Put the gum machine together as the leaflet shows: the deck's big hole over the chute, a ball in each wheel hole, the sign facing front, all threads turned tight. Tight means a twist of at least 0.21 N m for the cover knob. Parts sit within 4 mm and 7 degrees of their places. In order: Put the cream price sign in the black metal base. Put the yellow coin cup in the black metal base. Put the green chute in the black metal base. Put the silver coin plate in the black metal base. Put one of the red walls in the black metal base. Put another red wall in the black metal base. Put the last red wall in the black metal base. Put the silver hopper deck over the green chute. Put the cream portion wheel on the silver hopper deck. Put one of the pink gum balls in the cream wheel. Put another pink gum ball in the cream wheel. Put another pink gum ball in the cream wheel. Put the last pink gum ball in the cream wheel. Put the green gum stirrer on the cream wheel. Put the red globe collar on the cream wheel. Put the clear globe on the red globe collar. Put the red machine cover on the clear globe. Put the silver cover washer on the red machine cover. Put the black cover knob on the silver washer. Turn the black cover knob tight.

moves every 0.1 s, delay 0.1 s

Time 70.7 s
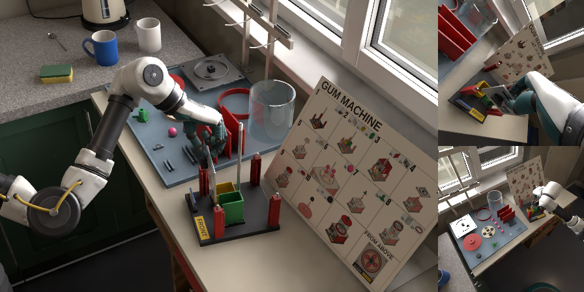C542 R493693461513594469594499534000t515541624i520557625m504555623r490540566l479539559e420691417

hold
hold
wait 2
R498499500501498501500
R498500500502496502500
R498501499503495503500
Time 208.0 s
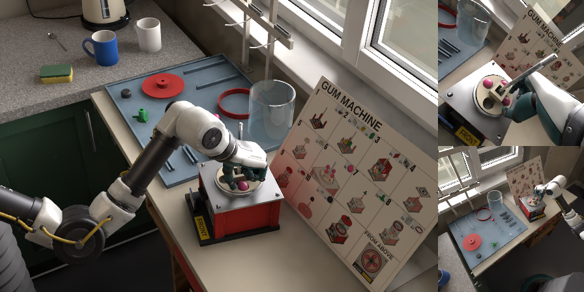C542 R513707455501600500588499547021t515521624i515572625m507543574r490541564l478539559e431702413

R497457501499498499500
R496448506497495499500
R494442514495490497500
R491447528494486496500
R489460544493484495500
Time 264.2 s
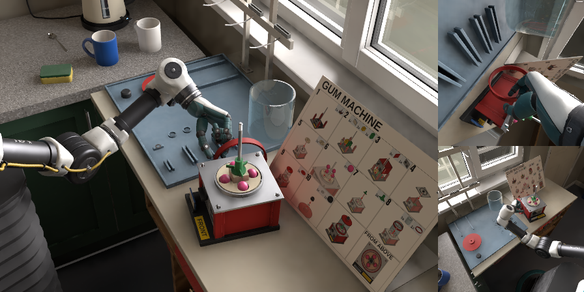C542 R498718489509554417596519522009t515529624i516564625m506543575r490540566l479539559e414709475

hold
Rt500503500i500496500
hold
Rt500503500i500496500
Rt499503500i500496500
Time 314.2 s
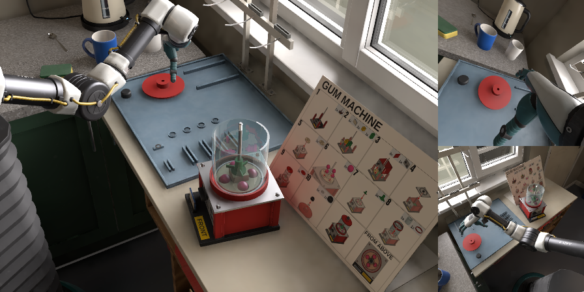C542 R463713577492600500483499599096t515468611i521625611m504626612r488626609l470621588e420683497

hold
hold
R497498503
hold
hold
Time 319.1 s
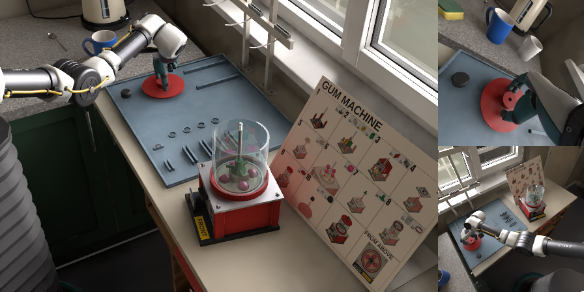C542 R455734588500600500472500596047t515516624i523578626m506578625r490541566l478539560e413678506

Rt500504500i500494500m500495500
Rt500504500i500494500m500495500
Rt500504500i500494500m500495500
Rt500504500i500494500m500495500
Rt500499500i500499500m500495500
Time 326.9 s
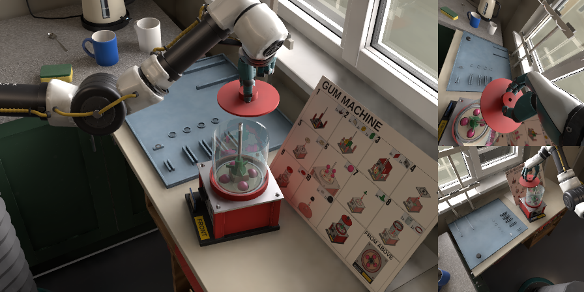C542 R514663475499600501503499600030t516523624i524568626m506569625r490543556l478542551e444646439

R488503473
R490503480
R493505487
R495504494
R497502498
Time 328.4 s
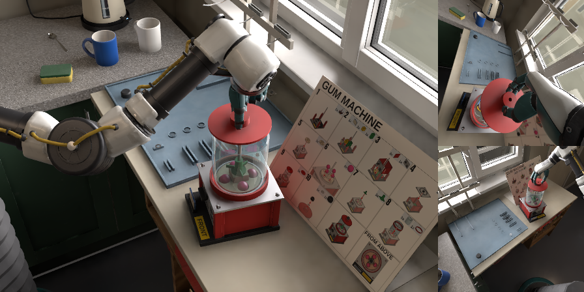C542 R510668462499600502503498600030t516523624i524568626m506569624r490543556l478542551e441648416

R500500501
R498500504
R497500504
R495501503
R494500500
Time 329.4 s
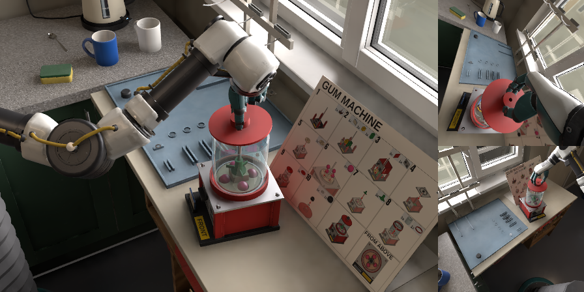C542 R509669462499600502503498600030t514523624i524568625m506570625r490543556l478542551e440648415

R497500500
hold
hold
hold
R497503500499500501500
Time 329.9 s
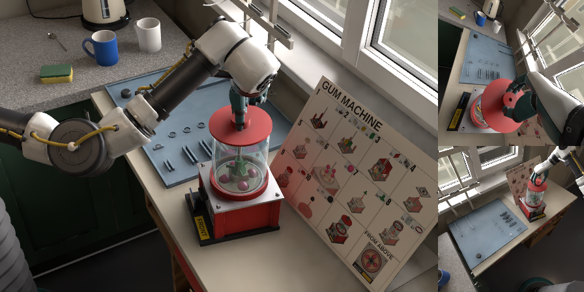C542 R510670462498600502503498600030t515523624i524568625m506570625r490543556l478542551e441648416

R497508500499500502500
R498512500499500503500
R498512500
R497510500499500501500
R497509500
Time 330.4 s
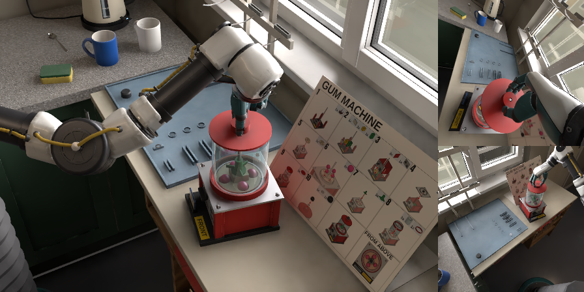C542 R510674462495600501503500600030t515523624i524568625m506569624r490543556l478542551e441650418

R497504499
R497503499
R497503499
R497504499
hold
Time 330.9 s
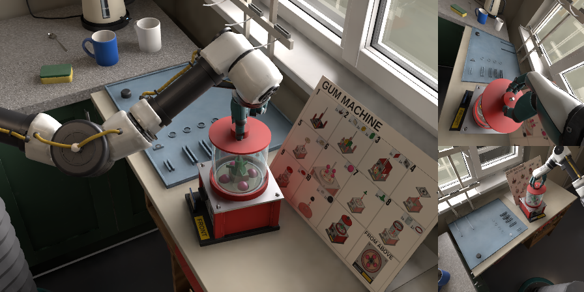C542 R510677463495600500503501600030t515524624i524568625m506570625r490543556l478542551e441651418

Rt504515497i498489497m500490497
hold
hold
R498499500
R498494500
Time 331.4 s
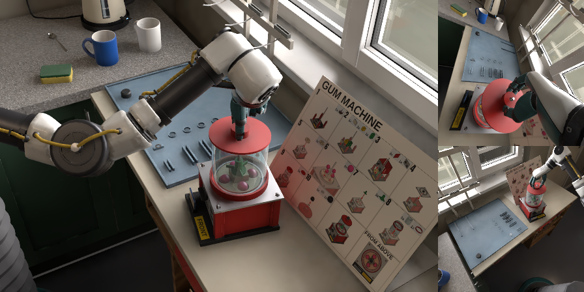C542 R510677462495600499503501600030t515524624i523568625m506570625r490543556l478542551e441651418

R498494500502501500500
R497495500504501499500
R497498500503500498500t501518496m500493498
R497499500
R497500501500500500500
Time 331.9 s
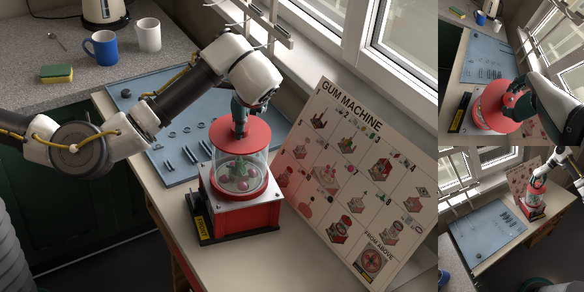C542 R510676463496600502504498600030t517523624i523568625m506568625r490543556l478542551e440650416

R498501501499500501500
R497502500498500501500
R497502499
R497503499499500501500
R497504499t500516496m501492497
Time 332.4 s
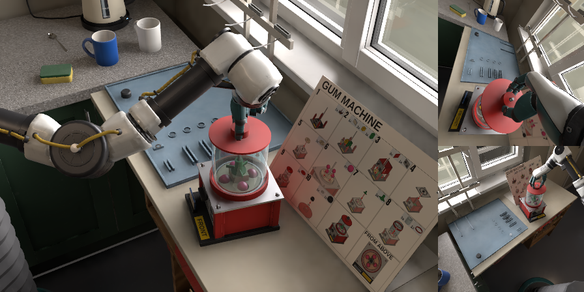C542 R510676463496600500504500600030t516524624i523568625m505569625r490543556l478542551e441651417

R497504499
R497504499
hold
hold
hold
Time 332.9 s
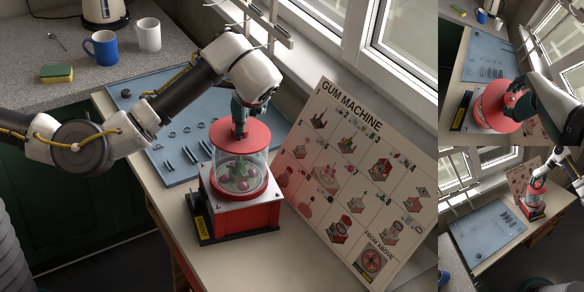C542 R510677463495600500504501600030t516524624i523568625m506570625r490543556l478542551e441651418

R497499500
R498495500
R498494500502500499500
R498495500503500498500
R497498500
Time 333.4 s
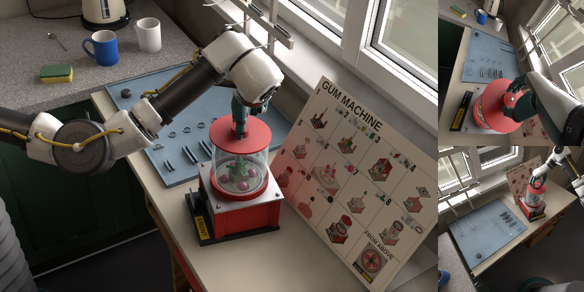C542 R510676463495600500504500600030t516524624i523568625m507570625r490543556l478542551e441651418

hold
R497500501
R498501501499500500500
R497501500499500501500
R497501499499500501500
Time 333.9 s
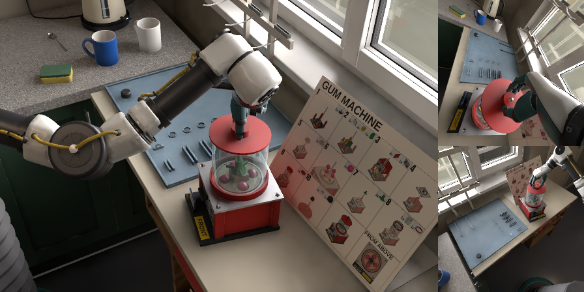C542 R510676463496600502504499600030t516523624i523568625m507569625r490543556l478542551e440651417

R497503499499500501500
R497504499
hold
hold
hold
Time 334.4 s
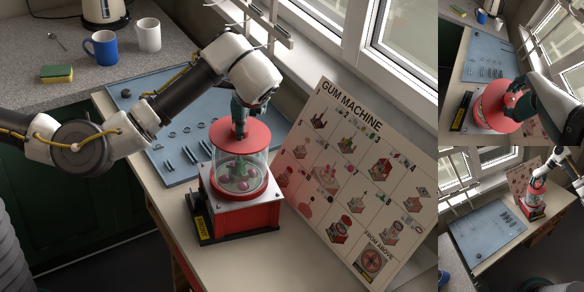C542 R510677463495600500504500600030t515524624i523568625m506570625r490543556l478542551e441651418

hold
hold
R497498499
R497494500
R497494500502500500500
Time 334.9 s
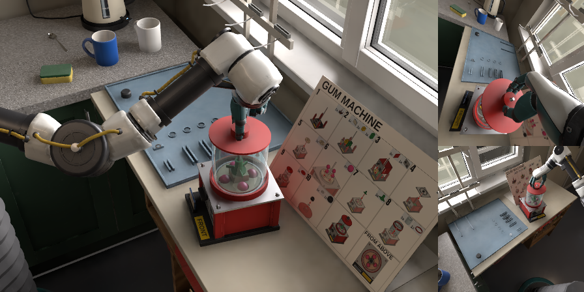C542 R510677463495600500504500600030t515524624i523568625m506570625r490543556l478542551e441651418

R497495501504500500500
R497497500
R497500501
R497501501499500500500t502517496i500491497m499491497
R497501501498500500500
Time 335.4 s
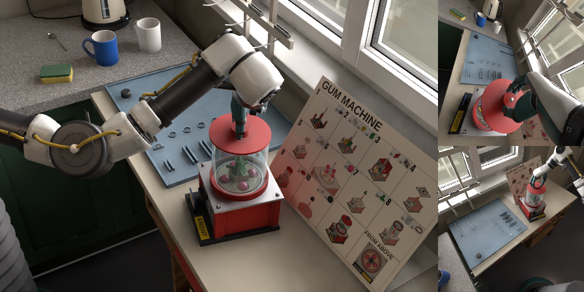C542 R510676463494600503504497600030t515523624i523567625m507569625r490543556l478542551e441650417

R497501500
R497501499499500500500
R497502498499500500500
R497503498499500500500
R497503499
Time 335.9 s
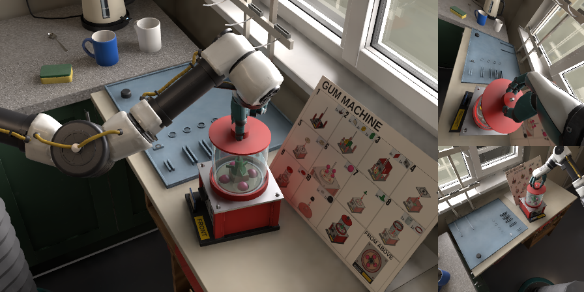C542 R510677463494600501503500600030t515523624i524567625m506569625r490543556l478542551e441651418

hold
R498503499
R498503499500500500500
hold
hold
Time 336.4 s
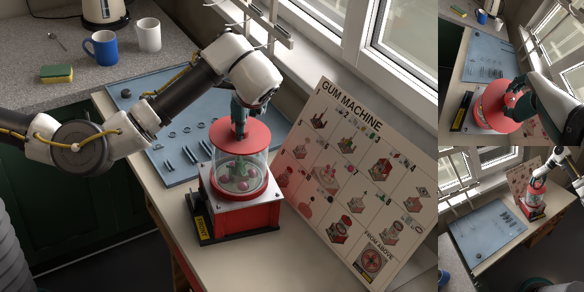C542 R510677463495600500503500600029t515524624i524567625m505570625r490543556l478542551e441651418

R498498499
R499494499
R499493499500500498500
R498494499499500496500
R498497499
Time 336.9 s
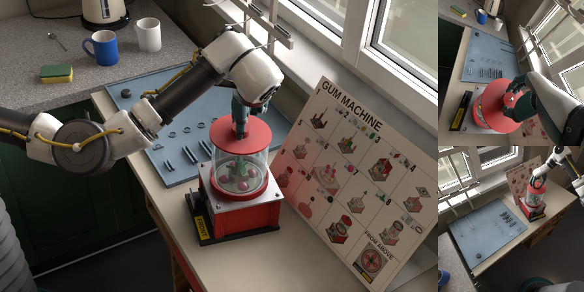C542 R510676462496600500503500600030t516523624i524567625m506569625r490543556l478542551e441651419

R498499499
R499501499
R498501499501500501500
R497501499501500502500
R496502499
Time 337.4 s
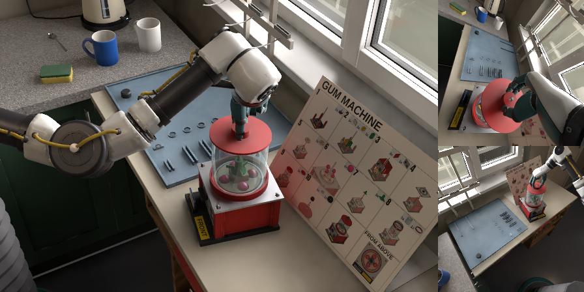C542 R510676462496600500503500600030t516524624i524567625m506569625r490543556l478542551e441651417

R496503500500500501500
R497503500500500501500
R497503500
hold
hold
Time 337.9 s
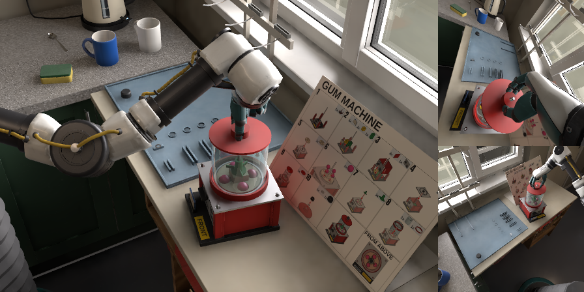C542 R510677462495600500503501600029t516524624i524568625m505570625r490543556l478542551e441651418

hold
hold
R498499500
R498496500i498490498m501489496
R497493499
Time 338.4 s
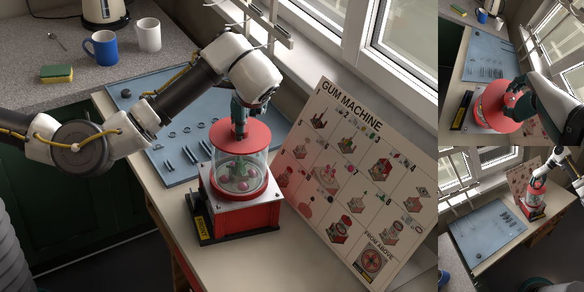C542 R510677462495600499503501600030t516524624i524568625m505570625r490543556l478542551e441651418

R497491499
R497491499
R497493500
hold
hold
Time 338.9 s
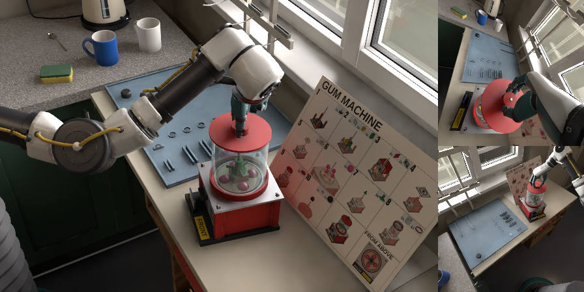C542 R510674462495600500503500600030t516523624i524567625m506569625r490543556l478542551e441650419

hold
hold
hold
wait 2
R497499499501500499500
R497500499502500498500
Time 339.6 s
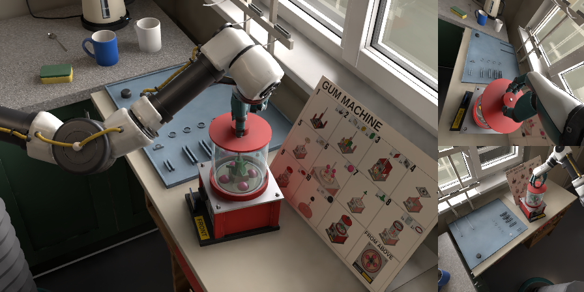C542 R510674463495600500503500600030t516523624i524567625m506569625r490543556l478542551e441650419

R497502499
R497504500
R497504500
R497503500
R497502500
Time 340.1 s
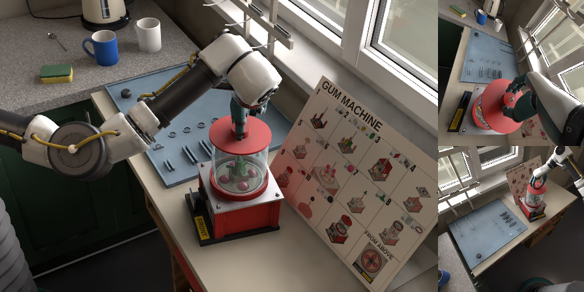C542 R510676462496600502503498600030t516523624i524567625m506569625r490543556l478542551e440650416

R497503499
hold
hold
R498502500
hold
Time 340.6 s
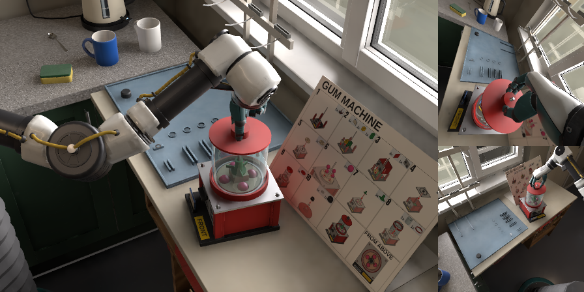C542 R510677462497600501503499600030t515524624i524567625m506570625r490543556l478542551e440650415

hold
hold
R498497500
R498493500501500500500
R498492500503500499500
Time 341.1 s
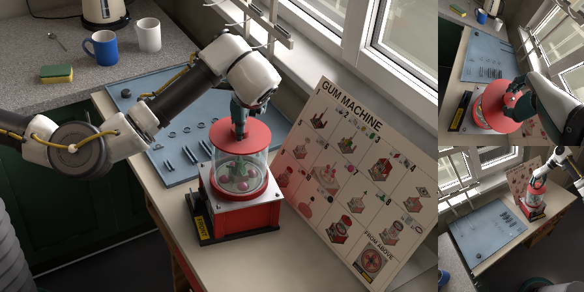C542 R510676462496600501503499600030t515524624i524567625m506570625r490543556l478542551e440650416

R497494501504500498500
R497498501
R497500500
R498501501500500500500
R498500501499500501500
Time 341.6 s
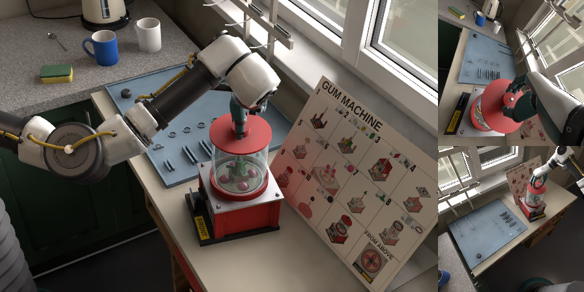C542 R510676463498600505503495600030t516523624i524567625m506569625r490543556l478542551e440649413

R497501500498500501500
R497501499
R497502499
R497502499499500500500
hold
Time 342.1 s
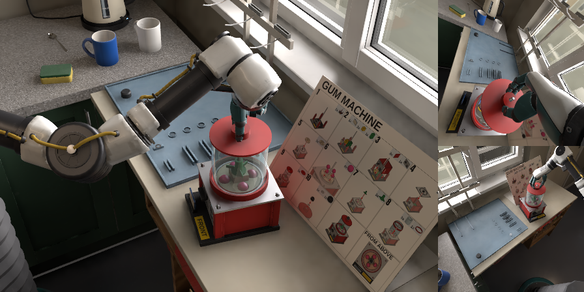C542 R510677463497600503503497600030t516523624i524567625m506569625r490543556l478542551e440650414

hold
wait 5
R498499500
hold
hold
Rt501513497i499494498m500493497
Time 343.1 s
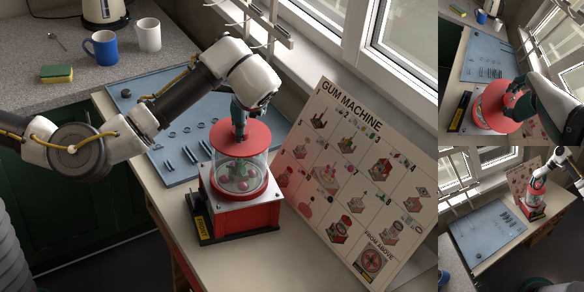C542 R510678462497600502503498600030t516523624i524567625m506569625r490543556l478542551e440650415

Rt500504499i499498499m500498499
Rt500499500i500501500m500501500
Rt500497500i500503500m500503500
Rt500495500i500505500m500505500
Rt500488500i500515500m500512500r500498503l500499504
Rt499491500i500512500m500509500r500499503l500499503
Rt499495500r500498506l501498506
Ri500501500m500501500r500499503l500500503
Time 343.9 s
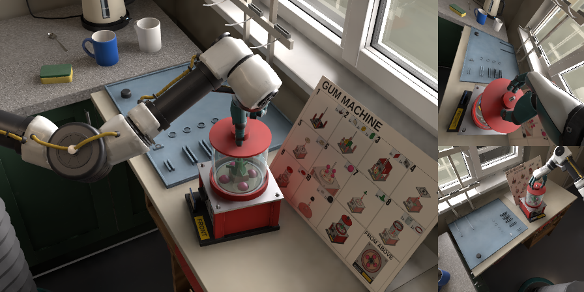C542 R510678462497600502503498600053t516512624i524580625m506580625r490542558l478541553e440650415

Rr500500502l500500503
Rr500500502l500500502
hold
R498497500r500500502
R498490500r500500502l501500501
R497483500
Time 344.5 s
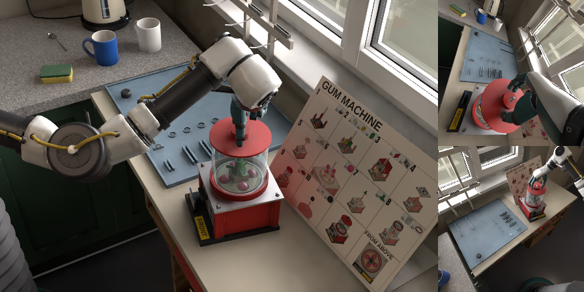C542 R510678462497600502503498600054t515512624i524581625m507581625r490541563l478540558e440650415

R497478500
R498478500r500499501l500499501
R498484500
hold
hold
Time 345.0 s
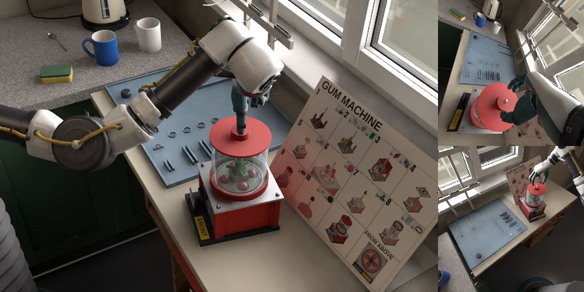C542 R510669462497600502503498600054t515512624i524581625m507581625r490540565l479539560e441649420

hold
Ri499502500
Rt500495501i498508501m499488495
Rt500486501i495516501m498471480
Rt500480499i494519499m499466462
Rt501481498i494516497m501475460
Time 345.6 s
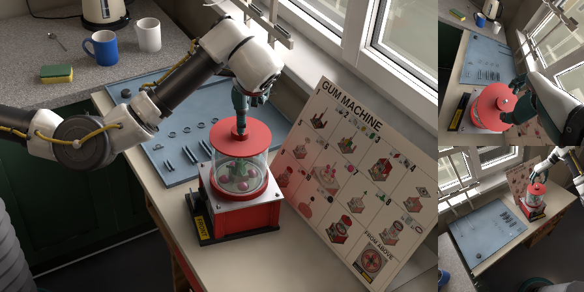C542 R510669462497600502503498600057t515506625i522590626m505568618r490540566l478539560e442649420

Rt500488498
Ri497504499
Ri499501500m500500494
hold
R497498502t500505502i500490502
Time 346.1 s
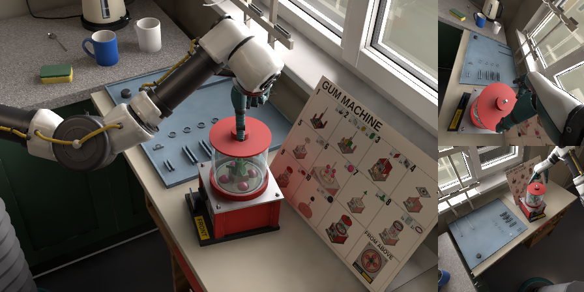C542 R510669462497600502503498600072t515488623i515606624m506543578r490540566l478539560e442649420

R497496513t500512502i500489502m500500499
R495496526500501500500t500511501i500487501
R489505537500504500500t500512500i500489493
R481515540499508499500i500489490
R475524539499512499500i501488483
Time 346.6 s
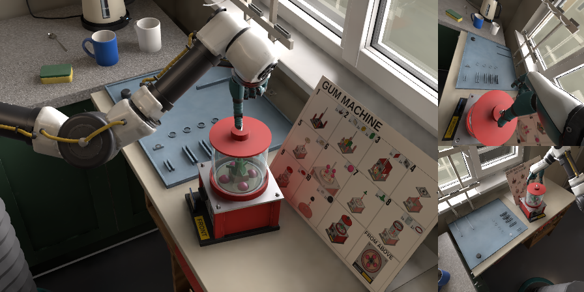C542 R509669471497600502505498600052t515499626i515589625m506543575r490540566l478539560e442652424

R471528537500514500500t500501497i501490487
R469532536501515500500t500505493i501490492
R467534536501516499500t501511485i501490498
R464545539501517501500t506514484i500495500
R466542537501519500500t502510488i501495500
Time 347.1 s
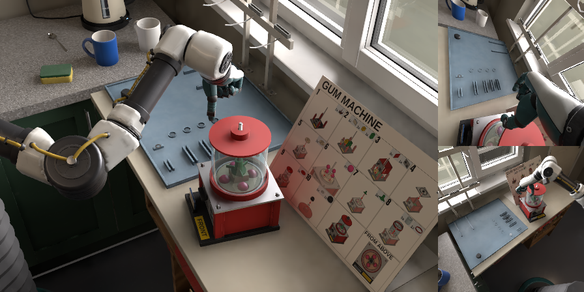C542 R495683489498600501529500596033t514509618i517572607m506543575r490540566l478539560e437659412

R466539535500519499500t501509495i501496500
R465538532500519499500t501511498
R464539531500519499500t500501499i500499499m500500499
R464539528499519499500t500497500i500499500
R463540526499518499500t500501500
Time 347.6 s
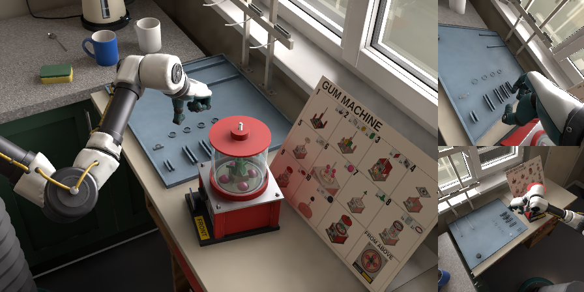C542 R478705506499600502558499581015t517524606i518566607m506543575r490540566l478539560e425686423

R463541524499517500500
R466540519499515500500
R470538514498512500500t501503500
R478532507499509499500t500503499i500496499m500500499l500501499
R486526501499505499500t500501500i499500500m500500501l501500500
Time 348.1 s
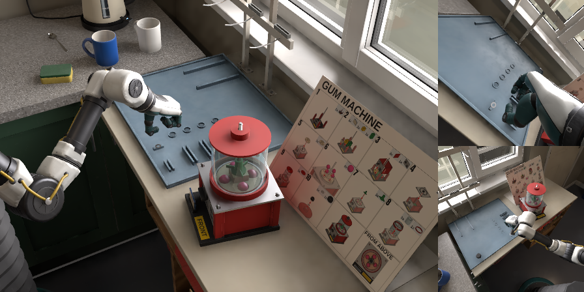C542 R461725517499600501578500562014t517526606i518565607m506543574r490540566l478539560e398709444

R494516499
R497508499t501501501i500502501
R499502500500500500500
Rt500501500
hold
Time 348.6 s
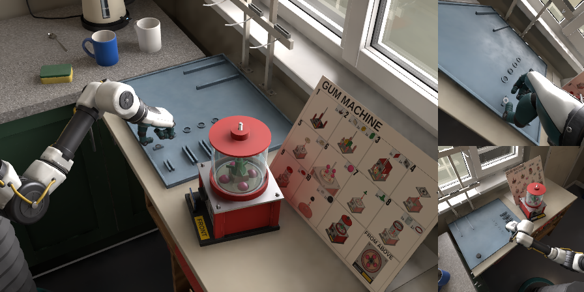C542 R458734517500600500581500558011t518528607i518566608m506543575r490540566l479539560e391712445

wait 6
R500498501
hold
hold
R499498500
hold
hold
R499502500500504500500t500501500i500499499
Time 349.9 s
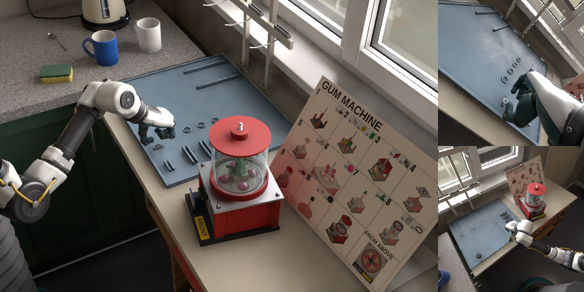C542 R458734518500600500581500558011t517528606i518566608m506543575r490540566l479539560e391712445

R499505499500507500500t500503499i500496498m500500498r500500499l500501499
R499508499500510500500t500501499i500498499m500500499r500500501l500501500
R499510499500510499500t500503499i500497499m500500498r500500498l500500498
R499511500500507499500t500503499i500497499m500500497r500500497l500500497
R499510500t500500501i500500501m500501501r500500501l500499500
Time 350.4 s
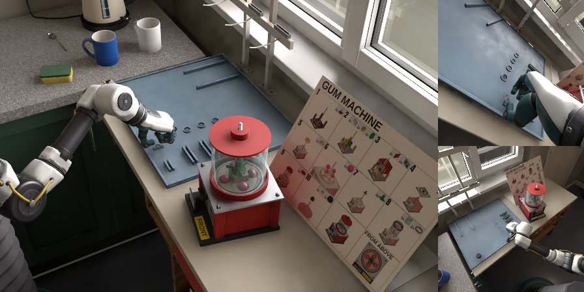C542 R459737517500600500588500548008t517530605i518563607m506543573r490540566l479539559e388713447

R499505500m500500502r500500502l500500502
R499501500r500500502l500500502
Ri499502501m500500501
hold
Rt500499501
hold
Rt501498500i500502501
Rt500504500i500496501
hold
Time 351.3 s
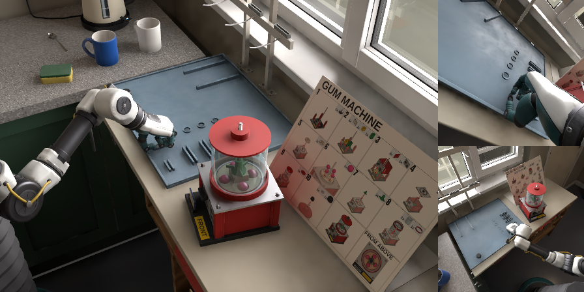C542 R458740517500600500589500546008t517531606i518563607m506543574r490540566l479539559e387713447

hold
Rt500503500i500495500
Rt500498500i500499500
Rt501500499i501497499m500500499
Rt501502498i501497498m500500497r500500497l501500497
